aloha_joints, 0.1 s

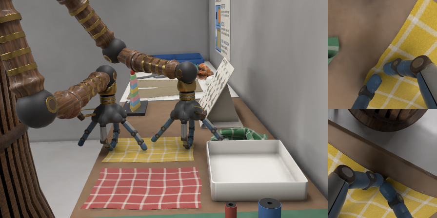R joints 32 15 -105 102 14 -98 0, 302 140 13, 0 0 -100, 25 97 0, 0, tips 0 -12 172, 135 0 167, 0 7 169, -135 0 166. L joints 49 38 -95 89 37 -86 120, 600 148 14, 0 0 -100, -26 -97 0, 11, tips 0 16 175, 139 0 163, 0 -15 175, -141 0 162. Torso joints 539. Base. Camera 589 -1220 522, -5 97 -26, 100 5 -4
[0.856, 0.657, -1.665, 1.556, 0.651, -1.499, 2.093, 0.06, 0.000, 0.016, 0.175, 0.139, 0.000, 0.163, 0.000, -0.015, 0.175, -0.141, 0.000, 0.162, 0.551, 0.256, -1.836, 1.779, 0.245, -1.706, 0.008, 0.00, 0.000, -0.012, 0.172, 0.135, 0.000, 0.167, 0.000, 0.007, 0.169, -0.135, 0.000, 0.166, 0.539, 0.000, 0.000, 0.000]

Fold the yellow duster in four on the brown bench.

[0.852, 0.656, -1.665, 1.551, 0.651, -1.496, 2.092, 0.15, 0.000, 0.025, 0.180, 0.146, 0.000, 0.157, 0.000, -0.025, 0.180, -0.147, 0.000, 0.158, 0.550, 0.256, -1.835, 1.778, 0.246, -1.706, 0.007, 0.00, 0.000, -0.010, 0.172, 0.127, 0.000, 0.172, 0.000, 0.005, 0.170, -0.127, 0.000, 0.171, 0.539, 0.000, 0.000, 0.000]
